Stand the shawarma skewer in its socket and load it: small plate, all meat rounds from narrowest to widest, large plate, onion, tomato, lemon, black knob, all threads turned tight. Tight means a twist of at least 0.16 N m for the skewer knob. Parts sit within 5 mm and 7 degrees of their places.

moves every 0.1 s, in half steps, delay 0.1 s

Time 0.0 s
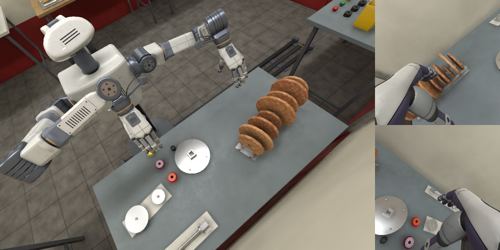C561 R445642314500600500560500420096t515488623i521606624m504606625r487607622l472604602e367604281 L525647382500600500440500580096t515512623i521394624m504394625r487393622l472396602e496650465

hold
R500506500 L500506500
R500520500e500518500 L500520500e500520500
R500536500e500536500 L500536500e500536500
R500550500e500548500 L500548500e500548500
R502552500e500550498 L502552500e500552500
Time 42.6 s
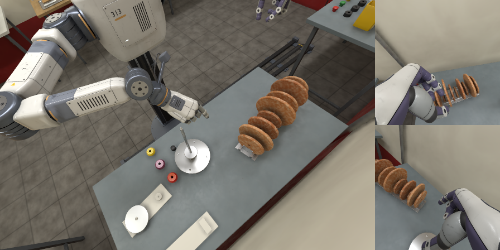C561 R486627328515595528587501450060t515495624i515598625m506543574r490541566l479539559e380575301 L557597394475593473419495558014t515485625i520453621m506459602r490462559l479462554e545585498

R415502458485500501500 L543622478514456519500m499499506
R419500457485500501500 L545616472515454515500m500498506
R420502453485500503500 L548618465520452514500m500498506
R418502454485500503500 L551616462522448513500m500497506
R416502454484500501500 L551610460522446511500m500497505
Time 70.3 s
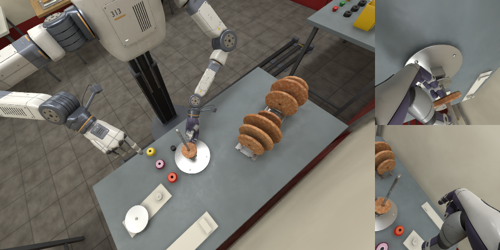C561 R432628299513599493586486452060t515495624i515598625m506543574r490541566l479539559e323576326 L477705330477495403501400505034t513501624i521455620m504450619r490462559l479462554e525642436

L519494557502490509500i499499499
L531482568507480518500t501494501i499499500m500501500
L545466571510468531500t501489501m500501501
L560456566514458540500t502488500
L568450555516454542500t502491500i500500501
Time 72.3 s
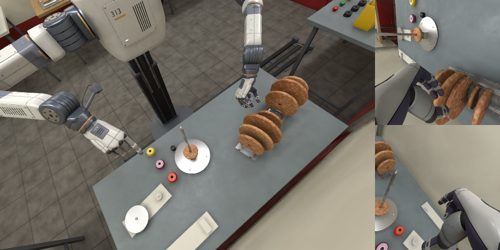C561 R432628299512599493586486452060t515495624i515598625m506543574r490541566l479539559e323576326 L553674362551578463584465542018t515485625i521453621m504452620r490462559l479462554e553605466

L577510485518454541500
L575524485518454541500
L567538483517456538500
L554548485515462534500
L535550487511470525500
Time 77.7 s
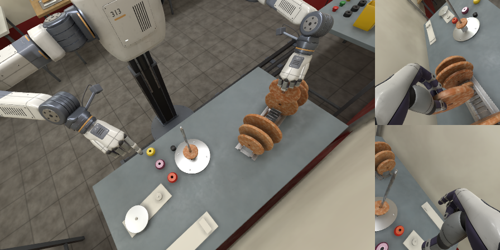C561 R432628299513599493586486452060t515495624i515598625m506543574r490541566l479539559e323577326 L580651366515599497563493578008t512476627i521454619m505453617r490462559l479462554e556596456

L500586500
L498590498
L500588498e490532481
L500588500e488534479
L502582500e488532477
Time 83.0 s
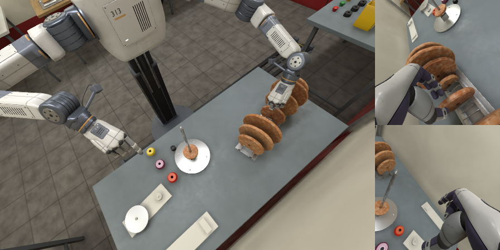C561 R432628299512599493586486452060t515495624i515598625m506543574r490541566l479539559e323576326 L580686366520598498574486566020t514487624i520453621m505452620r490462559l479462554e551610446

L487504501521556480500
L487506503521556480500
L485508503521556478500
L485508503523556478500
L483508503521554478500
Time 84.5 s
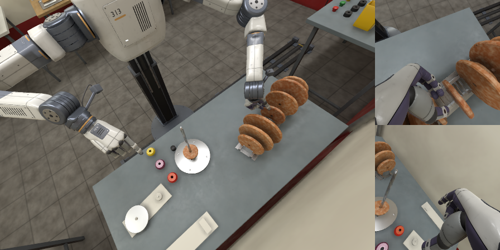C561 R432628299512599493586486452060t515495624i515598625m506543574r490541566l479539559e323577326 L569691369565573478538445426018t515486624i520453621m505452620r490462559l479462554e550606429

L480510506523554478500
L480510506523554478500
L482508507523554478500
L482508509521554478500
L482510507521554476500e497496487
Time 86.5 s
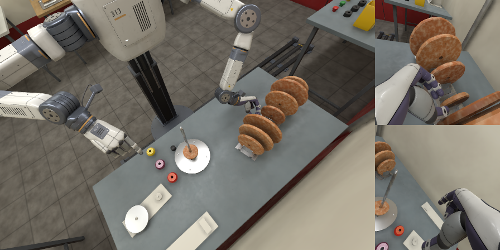C561 R432628299512599493586486452060t515495624i515598625m506543574r490541566l479539559e323576326 L565704365550563440428491431018t515486624i520453621m505452620r490462559l479462554e545610422

L525528477
L520524482
L520520484
L512514490
hold
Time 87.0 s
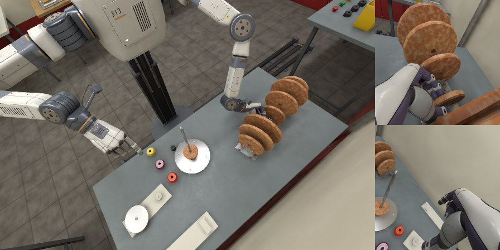C561 R432628299512599493586486452060t515495624i515598625m506543574r490541566l479539559e323576326 L572711359549563440428491431018t515486624i520453621m505452620r490462559l479462554e540616418

L500500500t500499500
Lt500501500
Lt499502501
Lt500479500i500506495m500510491
Lt499479501i500508495
Lt501478499i500508494m500508492
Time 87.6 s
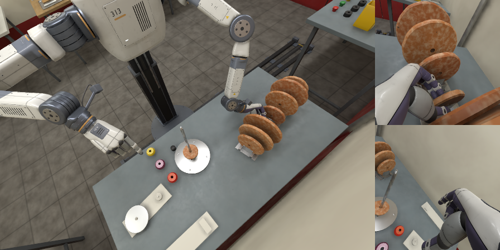C561 R432628299512599493586486452060t515495624i515598625m506543574r490541566l479539559e323576326 L572711359549563440428491431014t514483625i520454620m505454618r490462559l479462554e539616417

Lt500474497i499511492m501511489
Lt500468494i499514490m501512489
Lt499463491i501515490
Lt499458487
Lt499457486i500515489
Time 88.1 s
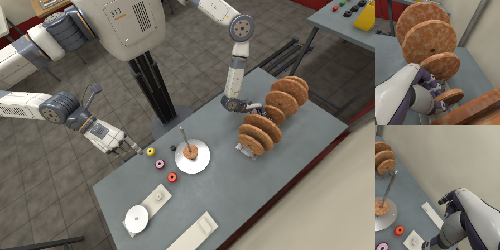C561 R432628299513599493586486452060t515495624i515598625m506543574r490541566l479539559e323576326 L572711359549563440428491431008t514478627i520455619m505455616r490462559l479462554e539616417

Lt498457485
hold
hold
L492488509
L482472519
L472458527
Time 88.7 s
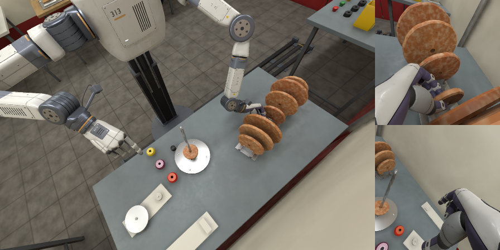C561 R432628299513599493586486452060t515495624i515598625m506543574r490541566l479539559e323576326 L571710359549564441428491431008t513476627i520454619m504453617r490462559l479462554e540615418

L463454533
L461448533
L463438529
L473412521
L483386513500500500500
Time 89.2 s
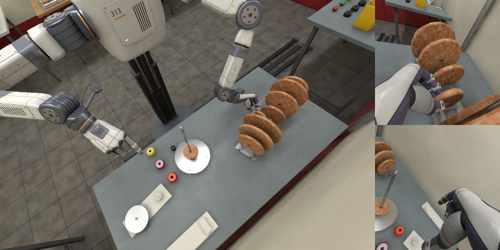C561 R432628299513599493586486452060t515495624i515598625m506543574r490541566l479539559e323576326 L562697368549564441428491431008t513476627i520454619m504453617r490462559l479462554e547607424

L491370506
L495364505
L498362502498500502500e525412538
L493364494494500507500e520414541
L470384477483502523500
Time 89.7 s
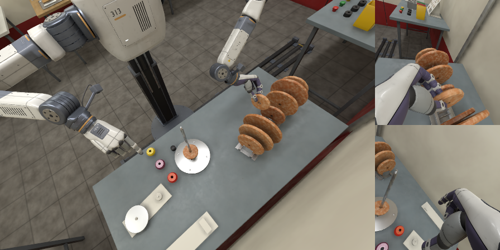C561 R432628299513599493586486452060t515495624i515598625m506543574r490541566l479539559e323577326 L559665370549564440428491431008t513476627i520454619m504453617r490462559l479462554e555587433

L445404462470504537500
L418428452462506545500
L402450449460508547500
L392468449460508547500
L386478450460510547500
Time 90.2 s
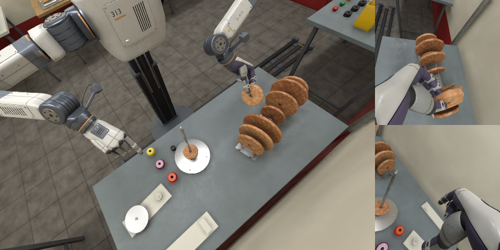C561 R432628299513599493586486452060t515495624i515598625m506543574r490541566l479539559e323577326 L542642360526559423435452441008t513476627i520454619m504453617r490462559l479462554e557576442

L380484451460512547500
L381488455460512547500
L378494456460514547500
L378498456458516546500
L377504452458516546500
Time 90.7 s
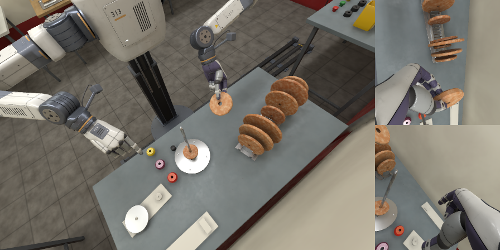C561 R432628299512599493586486452060t515495624i515598625m506543574r490541566l479539559e323577326 L511636348498533406459414470008t513476627i520454619m504453617r490462559l479462554e557583438

L378508448460516547500
L390516440462516545500
L403524435465516540500
L433530439474512527500
L461528451485506515500
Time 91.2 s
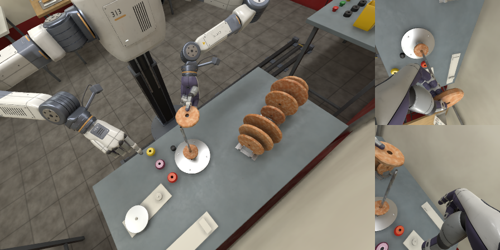C561 R432628299512599493586486452060t515495624i515598625m506543574r490541566l479539559e323577326 L481637334480495402496400506008t513476627i520454619m504453617r490462559l479462554e550604430

L484518470
L494508489
L498502498500502500500
hold
hold
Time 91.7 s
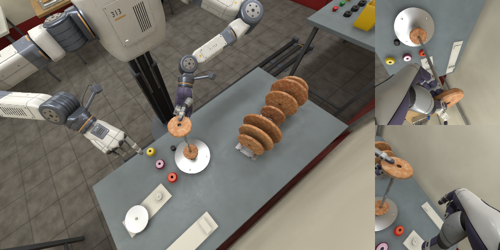C561 R432628299512599493586486452060t515495624i515598625m506543574r490541566l479539559e323577326 L475640327477487403503401512008t513476627i520454619m504453617r490462559l479462554e547611427

hold
L502502500
L502502502503500496500
L504500503506500493500
L502498502506500491500
L502502500
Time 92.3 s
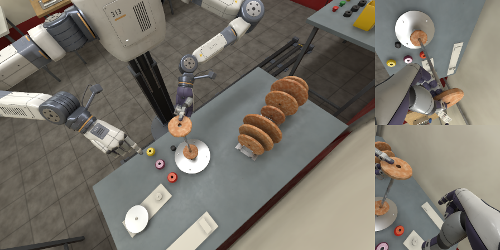C561 R432628299512599493586486452060t515495624i515598625m506543574r490541566l479539559e323577326 L476641327477490403500400510008t513476627i520454619m504453617r490462559l479462554e547609426

L500508500503500496500
L502512500
L500512502
L500512502
L500512500
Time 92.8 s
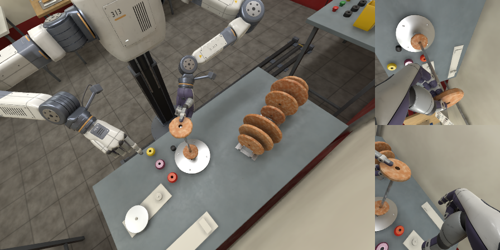C561 R432628299512599493586486452060t515495624i515598625m506543574r490541566l479539559e323577326 L476643327477493403497400508008t513476627i520454619m504453617r490462559l479462554e547609425

L500512500
L500512500
L500512500
L500510500
L500506500
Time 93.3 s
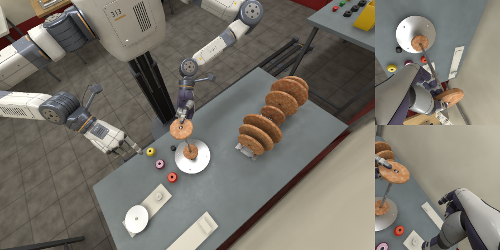C561 R432628299512599493586486452060t515495624i515598625m506543574r490541566l479539559e323577326 L476646327477493403497400508008t513476627i520454619m504453617r490462559l479462554e546611426

hold
hold
L500524500
L500550500
L500578502
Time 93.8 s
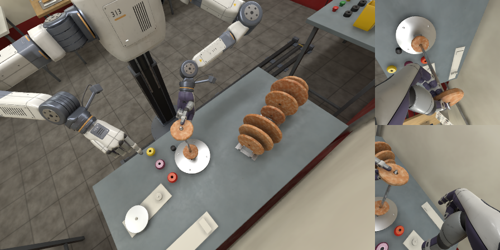C561 R432628299513599493586486452060t515495624i515598625m506543574r490541566l479539559e323577326 L476650327477493403497400508008t513476627i520454619m504453617r490462559l479462554e546612426

L500592500
L500604500
L502606500
L500606502
L500604502
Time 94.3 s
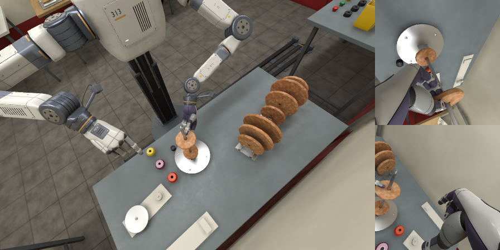C561 R432628299512599493586486452060t515495624i515598625m506543574r490541566l479539559e323577326 L476675327477492403497400508008t513476627i520454619m504453617r490462559l479462554e539626430

L500600502
L500586502
L502564500
L500546500
L502522500
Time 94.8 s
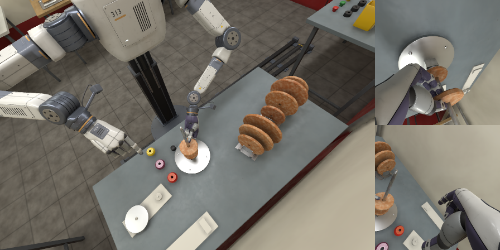C561 R432628299512599493586486452060t515495624i515598625m506543574r490541566l479539559e323577326 L476697327477492403497400508008t513476627i520454619m504453617r490462559l479462554e529638434

hold
L500500500
hold
hold
Lt500517498i501501502m500497504
Lt504522497i501504500m499495505
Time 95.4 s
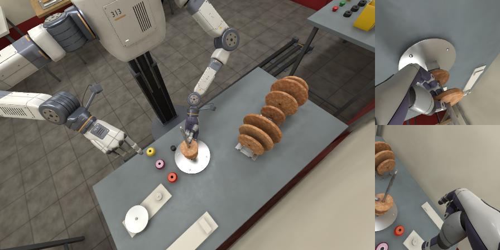C561 R432628299512599493586486452060t515495624i515598625m506543574r490541566l479539559e323577326 L476699327477493403497400508008t513476627i520454619m504453617r490462559l479462554e527640434

Lt507522497i500505500m499493506
Lt505512497i501501501m499497502
Lt499505499i501498502m500502498
Lt495502500i501495503
Li499493502m501503498
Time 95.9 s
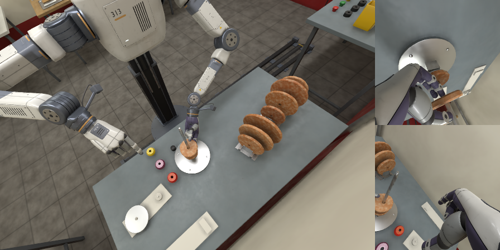C561 R432628299512599493586486452060t515495624i515598625m506543574r490541566l479539559e323577326 L476699327477493403497400508031t517498624i522455622m504449620r490462559l479462554e527640434

Li499492501
Li498491501m500501499
Li499501498
Li500506498m500501498
Lm500502498
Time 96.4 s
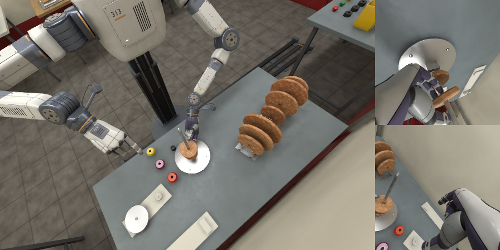C561 R432628299512599493586486452060t515495624i515598625m506543574r490541566l479539559e323577326 L476699327477493403497400508035t513499624i520447623m504451619r490462559l479462554e527640434

Li501504499m501502498
Li500505499
L500500502i500507498m501501500
L502506511i499508497m500501501
L506514520i499508496m500500502
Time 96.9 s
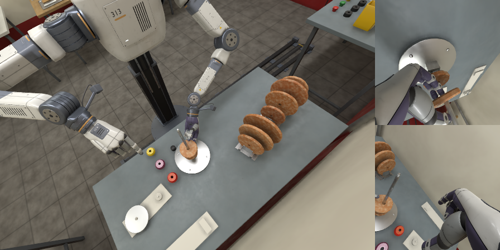C561 R432628299512599493586486452060t515495624i515598625m506543574r490541566l479539559e323577326 L476699328477493403497400508031t513499624i521453622m505453618r490462559l479462554e527640434

L508516528i499504496m499499501
L509512535i500498499
L513504546i500493502
L518496559t500497500i501493503
L544488574502504500500t501492500i501497502m500500501
